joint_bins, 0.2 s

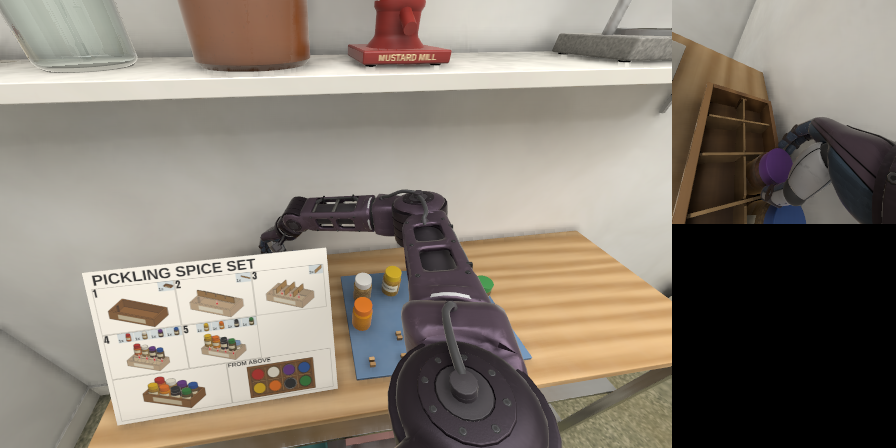R joints 73 65 -89 84 72 -40 20, 562 -348 86, -1 0 -100, 99 12 -1, 49, tips 12 8 105, 20 70 105, 6 70 105, -9 35 49, -18 34 44. Torso joints 650. Base. Head -50 38. Camera 107 -69 603, 50 -60 -62, -77 -64 0

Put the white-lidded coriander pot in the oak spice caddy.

137 135 133 138 132 114 126 168 128 128 128 128 128 128 128 128 128 128 127 131 128 127 130 128 128 128 128 128 128
